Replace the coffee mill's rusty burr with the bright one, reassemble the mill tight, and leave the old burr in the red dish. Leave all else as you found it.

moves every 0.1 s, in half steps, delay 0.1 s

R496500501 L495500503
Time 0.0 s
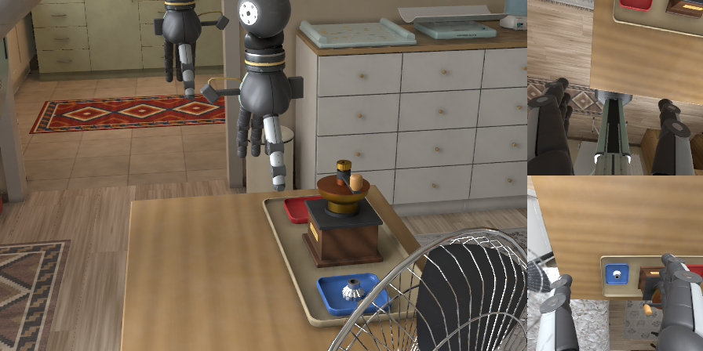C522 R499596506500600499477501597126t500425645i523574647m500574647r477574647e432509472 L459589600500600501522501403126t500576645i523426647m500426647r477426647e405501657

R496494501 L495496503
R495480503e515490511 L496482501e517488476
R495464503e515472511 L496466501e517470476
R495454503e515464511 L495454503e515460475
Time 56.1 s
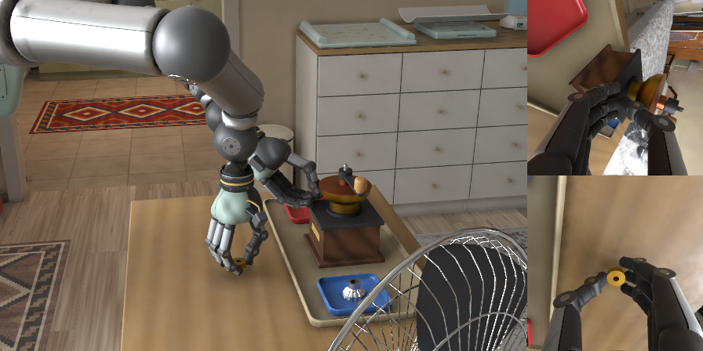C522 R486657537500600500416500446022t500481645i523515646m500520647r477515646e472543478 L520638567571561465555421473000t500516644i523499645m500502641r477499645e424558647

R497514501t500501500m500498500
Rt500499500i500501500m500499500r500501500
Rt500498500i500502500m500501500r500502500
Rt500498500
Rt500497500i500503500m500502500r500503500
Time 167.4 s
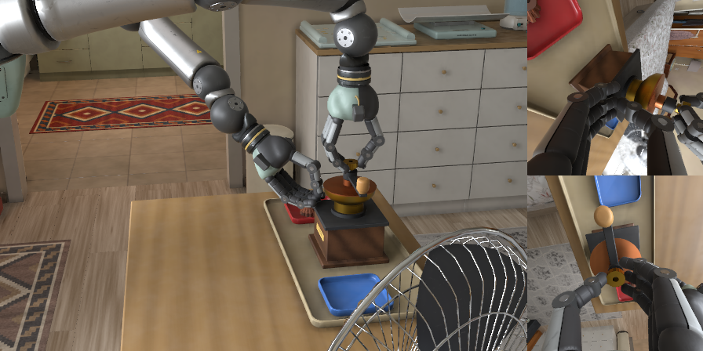C522 R539615557500600500400500504022t500481644i523515645m500520646r477515645e479525514 L522638566571561464554421472000t500511641i523497646m500499645r477497646e425557645

R493504496499612502500e501510522
R492502497500610500500m500494498e504516525
R494504500500610500500m500493498e502512524
R494504500500610500500m500492498
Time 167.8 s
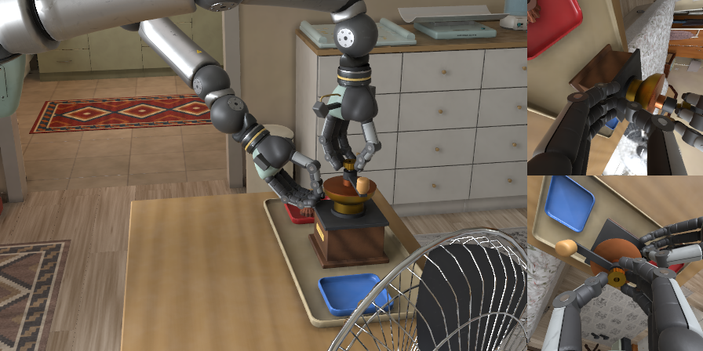C522 R539615556500600499437501577022t500482644i523514645m500521647r477514645e479526514 L522638566571561464554421472000t500511641i523497646m500499645r477497646e425557645

R494502500500610500500e503516522
R494504498500610500500e503514522
R496504501500608500500e503516522
R496504499500608500500e503514522
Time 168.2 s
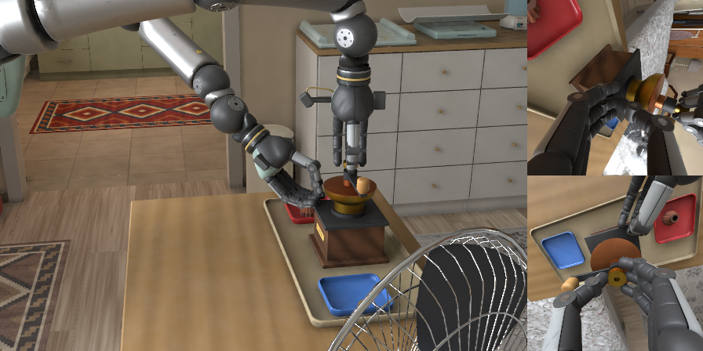C522 R538615556500600499515501599022t500482644i523514645m500522647r477514645e479525514 L523638566571561464554421472000t500511641i523497646m500499645r477497646e425557645

R496504499500612500500t500504499e501508522
R496504499500612500500t500505499i500499500r500499500
R496504499500610500500e503516522
R497504497500610500500
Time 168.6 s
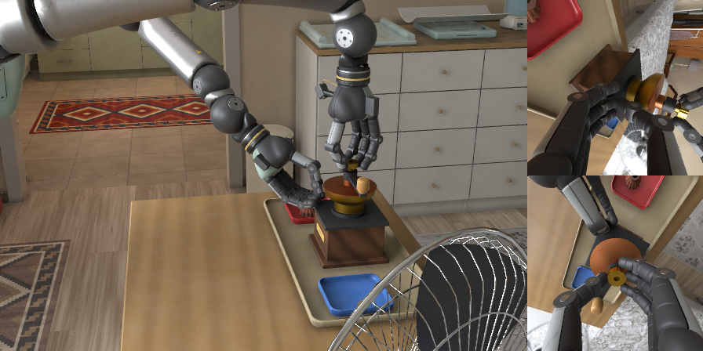C522 R538615557500600500583500556022t500481644i523514645m500521647r477514645e479526514 L522638566571561464554421472000t500511641i523497646m500499645r477497646e425558645

R497504497500606500500e506524521
R497504497500590500500e504516525
R497504497498570499500t500505498m500494498
R497504497500540500500t500502499m500498499
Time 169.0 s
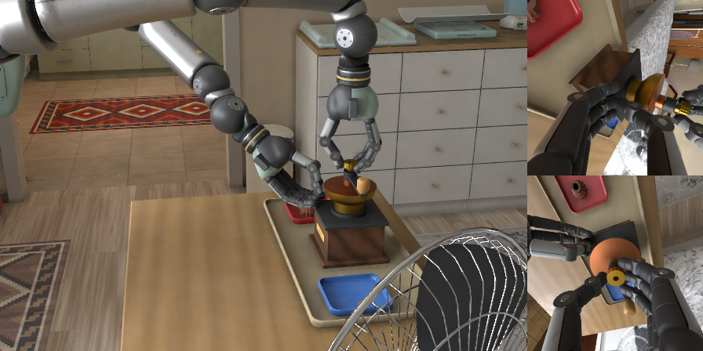C522 R538615557500600500599500483022t500481645i523513645m500520647r477513645e479526514 L523638566571561464554421472000t500511641i523497646m500499645r477497646e425557645

Rt500500499m500501500
Rt500500499i500501500r500501500
Rt500500499i500502500m500502500r500502500
R494504498t500499500m500502500
